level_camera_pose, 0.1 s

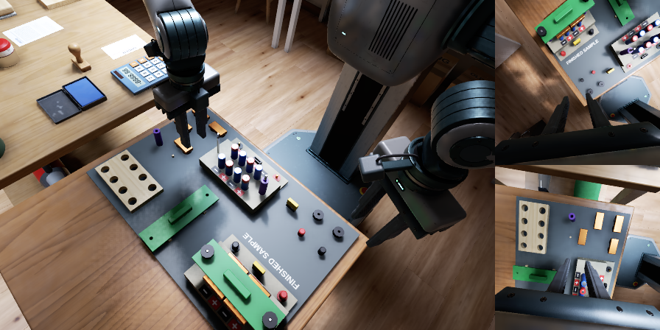R -83 544 453, 1 100 0, 71 0 70, 36. L 246 464 206, 0 100 0, -31 0 95, 42. Camera 662, 7 82 57, 100 -8 0
R479636363501600500571500570036 L562616301500600500469500595042

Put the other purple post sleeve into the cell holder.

R463638372500600500571500570036
